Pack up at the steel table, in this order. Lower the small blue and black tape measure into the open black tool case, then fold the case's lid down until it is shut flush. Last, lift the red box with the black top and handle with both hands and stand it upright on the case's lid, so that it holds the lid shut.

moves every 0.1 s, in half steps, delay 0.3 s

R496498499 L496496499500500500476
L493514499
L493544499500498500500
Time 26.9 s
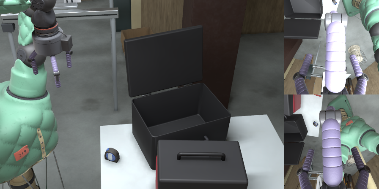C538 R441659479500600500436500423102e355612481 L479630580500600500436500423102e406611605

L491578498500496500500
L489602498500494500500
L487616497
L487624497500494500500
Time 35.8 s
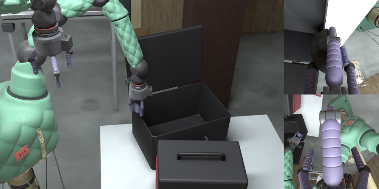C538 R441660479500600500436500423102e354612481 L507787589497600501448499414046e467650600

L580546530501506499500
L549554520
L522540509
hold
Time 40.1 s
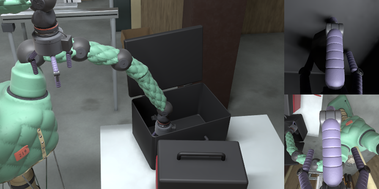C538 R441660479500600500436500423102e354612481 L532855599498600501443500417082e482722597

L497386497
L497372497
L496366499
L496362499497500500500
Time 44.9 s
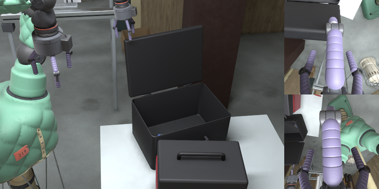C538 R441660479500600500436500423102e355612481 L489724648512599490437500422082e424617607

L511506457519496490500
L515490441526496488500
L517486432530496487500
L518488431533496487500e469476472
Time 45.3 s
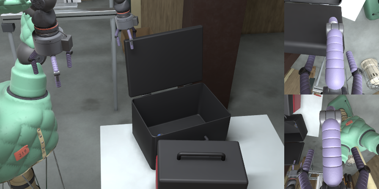C538 R441659479500600500436500423102e354612481 L491732644515599495438505422082e425618607

L519490434533498484500e472484478
L519492436533500484500e473494482
L519494436530500484500e475510483
L520496435533502484500e475526483
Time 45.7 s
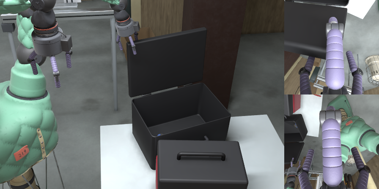C538 R441660479500600500436500423102e355612481 L494730633522596515441525423082e419614601

L521500431537504482500e484536485
L524504425538506481500e501544487
L529512416540508479500e520550486
L534518410543510479500
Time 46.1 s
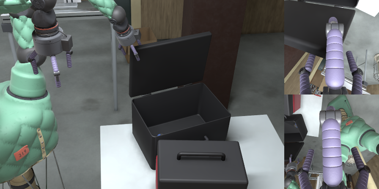C538 R441659479500600500436500423102e355612481 L498730621530589533443545431082e414617598

L535524409543514479500
L534532407541516480500
L531540410541518483500
L529548413540520485500
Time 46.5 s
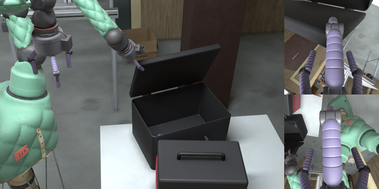C538 R441660479500600500436500423102e355612481 L504734606542574552446567449082e420626595

L526556419540524488500
L525562423539526489500
L524568428539526492500
L521574433539528492500
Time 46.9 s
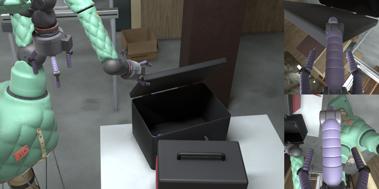C538 R441660479500600500436500423102e354612481 L510742590555556562448581473082e436638586

L520578438539528495500
L519582445537530498500
L517586451537532501500
L516586458536532502500
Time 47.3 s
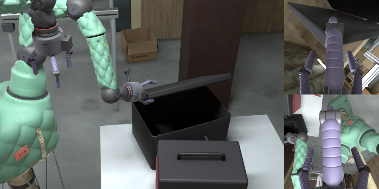C538 R441660479500600500436500423102e354612481 L515755578567537564450587502083e450655573

L512582465533528505500
L511574470529524507500
L511564470525518508500
L511554470522512509500
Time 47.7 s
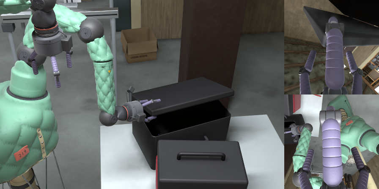C538 R441660479500600500436500423102e354612481 L519770569578525557453583529083e458674566

L512544468520506507500
L510538471517502507500
L508536475516500506500
L505536483513500506500
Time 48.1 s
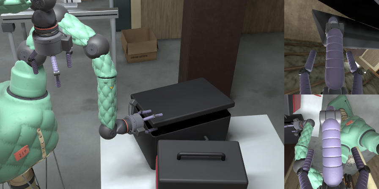C538 R441659479500600500436500423102e354612481 L521781563582520553452576545083e462687561

L502534489512500505500
L500534494512500505500
L498532496512500505500
L494528495512500505500e496540489
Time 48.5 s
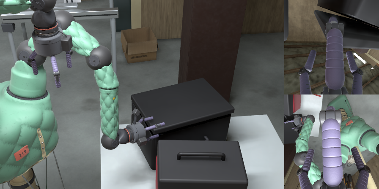C538 R441660479500600500436500423102e354612481 L523788559582518555450569552083e464696557

L480514490
L464504484
L453496477
L456496477
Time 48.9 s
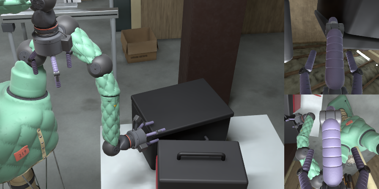C538 R441660479500600500436500423102e354612481 L522794558581516556448565556082e463702555

L468496485
hold
hold
hold
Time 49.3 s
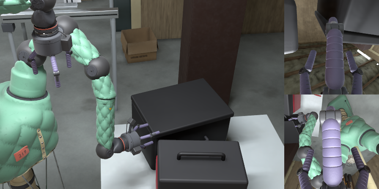C538 R441659479500600500436500423102e354612481 L515794555581517556448564556082e461702552

hold
R513516506503502497460 L494470498495502506474
R530538511507506493460 L491442495489506512500
R549560517509508490460 L493412493483510517500
R558568519511510488500 L495402493480512520500
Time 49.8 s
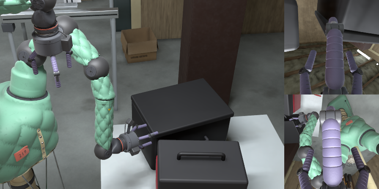C538 R441660479500600500436500423102e355612481 L515794555581517556448564556082e461700552

R568578523512512487460 L511398488476514524500
R574586525512512484466 L527402481473516527500
R581590526514514481500 L553418467472518529500
R582594527514514481500 L575436451472518529500
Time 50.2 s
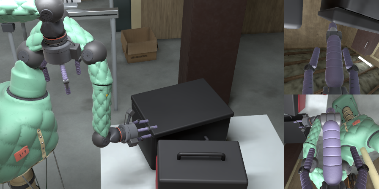C538 R450670482505600505433507426081e360614481 L514780553582531549444564553056e457676558

R584594526516514482500 L592454438474518530500
R584594526516514482500 L600466429474516530500
R584594526516514482500 L603472426472516529500
R581592526514514481500 L602476424471518530500
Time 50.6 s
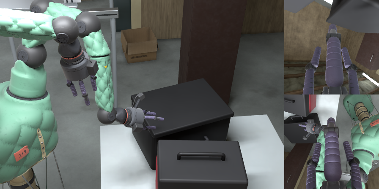C538 R465686486515598512428520433056e369619480 L524767547579552533439562549056e455658565

R581592526514514481500 L602476424471518530500
R581590526516514479500 L603476423471518527500
R577586525514514481500 L596478425472516526500
R569580521513512482500 L586482432475516523500
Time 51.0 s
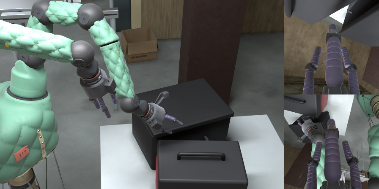C538 R480703491526595520426532441056e380625480 L543763534570570516432558545056e460654566

R564570519512512484500 L577486440476514521500
R559566518512512487500 L565496451477514520500
R558564519512510487500 L555506455480514520500
R561568519512510487500 L544520462480514520500
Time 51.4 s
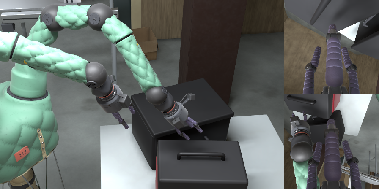C538 R494719495536590525425544450056e390633479 L560760522559581499427553543056e470655563

R569576521512512484500 L531534471481512518500
R575586524513514482500 L519540479481510515500
R579590525513514482500 L508528488
R581590523514514481500
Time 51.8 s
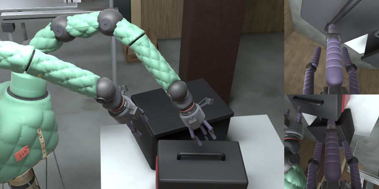C538 R505731499544585529426553458056e399642480 L570762514547587484424549542056e478662562

R581590523516514482500
R579590525516514482500 L493496499500502500500
R579590525513514482500
R576584522513514482500
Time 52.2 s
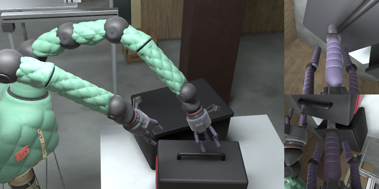C538 R519747503555578531428563469056e411658482 L572767512542588477423548542056e481666562

R566574519512512484500
R551556515509510487500
R527530508
R510510504
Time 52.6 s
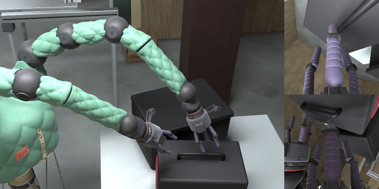C538 R533763507564570533432571480056e419678485 L572767512542588477423548542056e481666562

hold
R497496500
hold
hold
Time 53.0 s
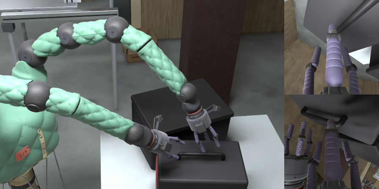C538 R539769509568566533435574485056e421685487 L572767512542588477423548542056e481666562

L497496500
R493494499
R493492499 L494494500
hold
hold
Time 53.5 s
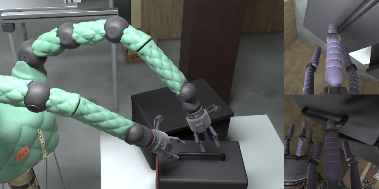C538 R539769509568566533435575485056e421685487 L572767512542588477423548542056e481666562

R494496500
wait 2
R507510507 L504514496
R522526514 L514532491
R538544523 L523556486
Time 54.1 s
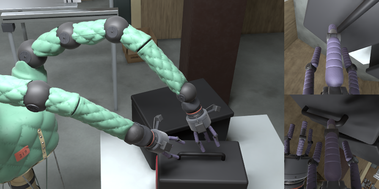C538 R539769509568566533435575485056e421684487 L572767512542588477423548542056e481666562

R550550525 L530566484
R548548524 L528564487
R538540517 L521552492
R520522510 L511528496
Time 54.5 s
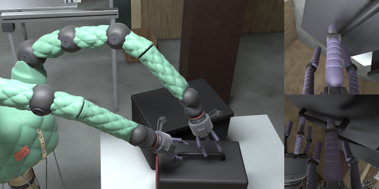C538 R545776512568566533435574485056e425694491 L576776510541588477423547543056e483675559

hold
R494496500 L492490501
L492492501500500500500
R496498499500500500500
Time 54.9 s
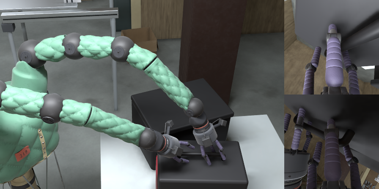C538 R550780514568566532435574485056e428703494 L579783509541588477423547542056e485684556

hold
hold
R499498501 L497498500
R503500503501500499500 L500500500
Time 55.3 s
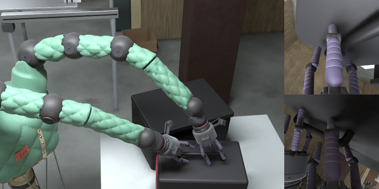C538 R550781514568566532435574485056e428704494 L579782509541588477423547542056e485683557

L500502500
hold
hold
R496500502
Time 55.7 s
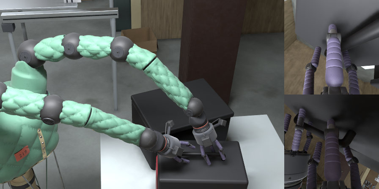C538 R551781514568566533435574485056e428706495 L579783509541588477423547542056e485684556

hold
R496500502501500499460 L497498500500500500460
R496500502501500499460 L496498499500500500460
R494500500500498500460 L496498499499500499460
hold
R493500502501500501460 L496498499499500499460
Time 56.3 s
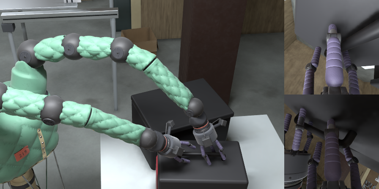C538 R551781514568566532435575485056e428706495 L579783509541588477423547542056e485685556

R496496502501500499460 L497494500500500500471
R494492500501500499475
hold
R494490500 L497492497
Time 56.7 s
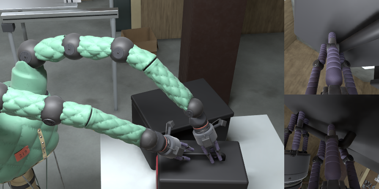C538 R551782514568566533435574485024e428707495 L579783509541588477423548542024e485684557

R494474500 L497476497
R494452500 L497454497
R494416500 L497418497
R496376499 L497378497
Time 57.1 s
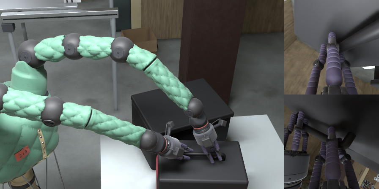C538 R551782514568565534436575484024e428707494 L579783509541588477423547543024e485684557

R497340497 L499338499
R497326497 L499324499
R496322496 L497316500
R498328496 L500322500
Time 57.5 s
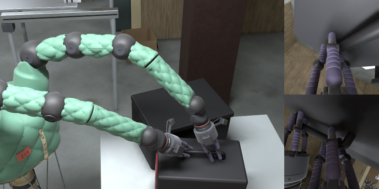C538 R551774515566567533433573486024e428693493 L579776509539589477423545544024e483675558

R501328496 L503322500
R501332496 L503326500
R498334496 L500328500
R496332499 L500326503
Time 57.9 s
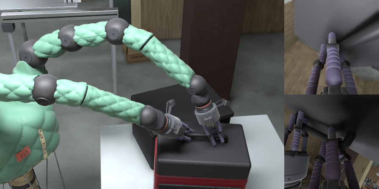C538 R550749515566567534434573485024e425676492 L578751509539589477422545544024e479661560

R494334510 L495328514
R490342526500500494500 L493336532498494493500
R485362553500498494500 L488356562498492493500
R479384578500496494500 L481378588
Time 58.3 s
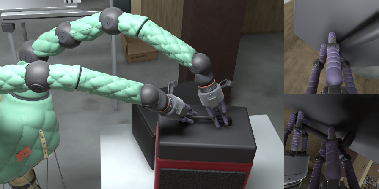C538 R550726515566567534433573485024e422665493 L579729509539589477422545544024e475653561

R472414598501494496500 L477410611498490496500
R468438608501494496500 L474438621500488497500
R467458610503494497500 L472458622501488499500
R468470608501496496500 L472468619501490499500
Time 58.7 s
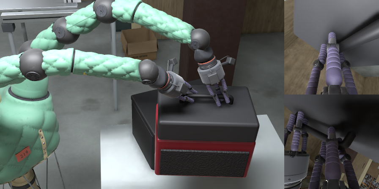C538 R549709524566567534435574483024e419657499 L577710520541588477422547542024e469642570

R468472608500494497500 L473472618500490497500
R467474607500494497500 L472472619500488497500
R466476608500494497500 L471474621500488497500
R467478610500494497500 L471474621501488499500
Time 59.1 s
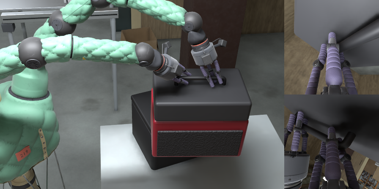C538 R545706544565566538435574481024e417654507 L574707541542588479420547539024e463635581

R467478610500494497500 L472476619503490497500
R468478605500494497500 L472476617503490497500
R469482598500494497500 L473478609503490497500
R470482591501494496500 L475478604501490499500
